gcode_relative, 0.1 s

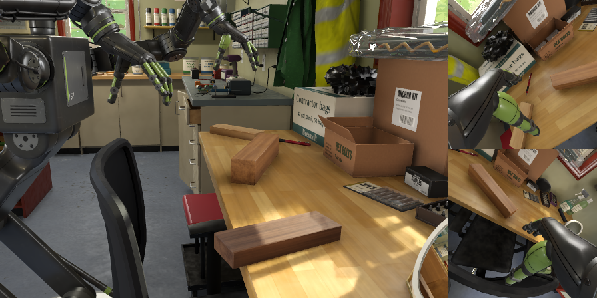R 334 -268 1089, 0 0 -100, 100 0 0, 96, tips 15 -12 123, 21 106 124, 4 106 125, -13 107 122, -28 104 102. L 552 101 1140, 0 0 -100, -100 0 0, 96, tips 15 12 123, 21 -106 124, 4 -106 125, -13 -107 122, -28 -104 102. Camera 509 -1081 1192, 1 97 -26, 100 -1 1

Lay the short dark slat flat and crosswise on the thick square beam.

T1 G91 G1 X1.3 Y-4.3 Z-0.2 A0.1 B-0.1 C0.1 S96.0
T1 M100 (thumb) 0.0 1.0 0.0
T1 M100 (index) 0.0 -1.0 0.0
T1 M100 (middle) 0.0 -1.0 0.0
T1 M100 (ring) 0.0 -1.0 0.0
T1 M100 (little) 0.0 -1.0 0.0
T2 G91 G1 X-0.1 Y-4.2 Z0.0 A0.0 B0.0 C-0.1 S96.0
